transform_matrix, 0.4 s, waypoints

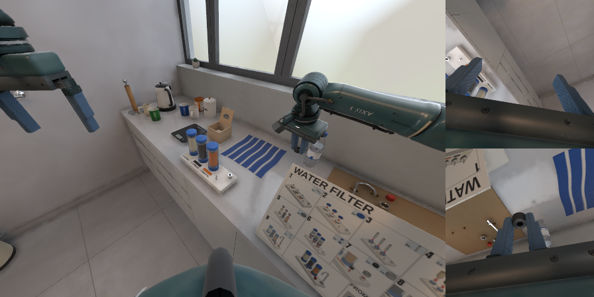R 510 -263 289, 13 -23 -96, 85 53 -1, 20. L 379 316 454, 0 0 -100, 0 100 0, 110. Base. Camera 115 -1 599, 79 -1 -62, -1 -100 0
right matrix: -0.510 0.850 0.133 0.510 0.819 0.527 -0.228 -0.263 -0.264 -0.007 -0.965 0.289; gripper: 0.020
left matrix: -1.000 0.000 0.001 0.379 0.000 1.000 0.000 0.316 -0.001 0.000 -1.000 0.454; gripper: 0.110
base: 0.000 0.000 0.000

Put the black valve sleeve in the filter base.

right matrix: -0.825 0.520 0.221 0.550 0.500 0.854 -0.142 -0.127 -0.263 -0.006 -0.965 0.216; gripper: 0.010
left matrix: -1.000 0.000 0.001 0.380 0.000 1.000 -0.001 0.316 -0.001 -0.001 -1.000 0.454
